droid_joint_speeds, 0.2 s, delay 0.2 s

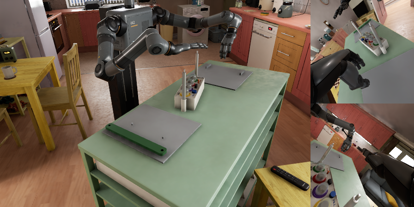R joints 26 40 0 110 89 -72 -32, 592 -159 1137, 21 45 -87, 37 78 50, 26, tips 58 103 74, 33 139 101, 6 153 101, -22 144 97. L joints 42 59 -24 90 99 -85 -52, 595 265 1050, 0 0 -100, -17 98 0, 43, tips 16 -17 124, 26 -76 125, 6 -76 124, -13 -40 66. Torso joints 723. Base. Camera 1159 -1085 1512, -57 66 -49, 77 63 -5

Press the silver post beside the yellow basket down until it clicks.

[-0.27, -0.24, -0.02, -0.18, 0.08, 0.21, -0.56, 0.73, 0.000, 0.000, 0.000, 0.000, 0.000, 0.000, 0.000, 0.000, 0.000, 0.000, 0.000, 0.000, 0.00, 0.00, 0.00, 0.01, 0.00, 0.00, 0.00, 0.55, 0.000, 0.000, 0.000, 0.000, 0.000, 0.000, 0.000, 0.000, 0.000, 0.000, 0.000, 0.000, 0.000, 0.000, 0.000, 0.00]
